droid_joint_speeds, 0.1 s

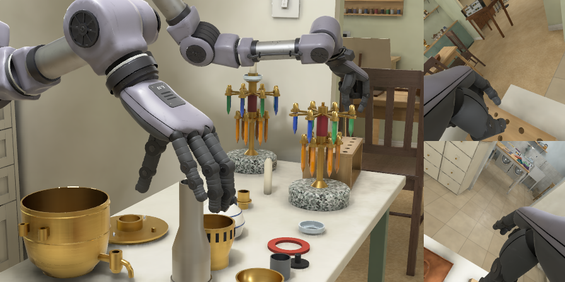R joints 25 25 86 26 -74 -2, 600 -440 270, 0 0 -100, 100 0 0, 96, tips 15 -12 123, 26 105 124, 5 106 125, -16 106 122, -40 102 103. L joints 19 31 74 -1 -74 57, 520 596 213, 0 -1 -100, -47 -88 1, 12, tips 15 -27 124, 22 -66 126, 5 -43 74, -11 -40 66, -27 -38 59. Torso joints 706. Base. Camera 989 -1107 506, -45 86 -22, 88 47 1

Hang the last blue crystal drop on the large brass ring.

[0.00, 0.00, 0.00, 0.00, 0.00, 0.00, 0.00, 0.000, 0.000, 0.000, 0.000, 0.000, 0.000, 0.000, 0.000, 0.000, 0.000, 0.000, 0.000, 0.000, 0.000, 0.000, -0.10, 0.22, -0.45, 0.14, 0.41, 0.21, 0.87, 0.000, 0.000, 0.000, 0.000, 0.000, 0.000, 0.000, 0.000, 0.000, 0.000, 0.000, 0.000, 0.000, 0.000, 0.000, 0.000, 0.000, 0.000, 0.00]
